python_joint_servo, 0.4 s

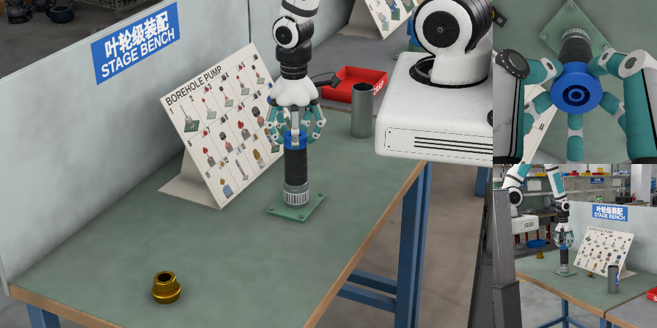R joints 17 25 138 0 17 -87, 389 -98 190, 0 0 -100, 35 94 0, 52, tips 0 -34 146, 34 -11 146, 21 28 146, -19 27 146, -31 -10 147. Torso joints 867. Base. Camera 14 1334 951, 28 -82 -49, -95 -30 -5
arm.servo_j([0.293, 0.441, 2.402, 0.009, 0.298, -1.518])
arm.gripper.move(0.052)
arm.move_thumb(0.000, -0.034, 0.146)
arm.move_index(0.034, -0.011, 0.146)
arm.move_middle(0.021, 0.028, 0.146)
arm.move_ring(-0.019, 0.027, 0.146)
arm.move_little(-0.031, -0.010, 0.147)
torso.move(0.867)
base.move(0.000, 0.000, 0.000)

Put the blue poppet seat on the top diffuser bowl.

arm.servo_j([0.331, 0.365, 2.392, 0.007, 0.384, -1.554])
arm.gripper.move(0.065)
arm.move_thumb(0.000, -0.040, 0.146)
arm.move_index(0.040, -0.013, 0.146)
arm.move_middle(0.025, 0.033, 0.146)
arm.move_ring(-0.025, 0.033, 0.147)
arm.move_little(-0.039, -0.012, 0.147)
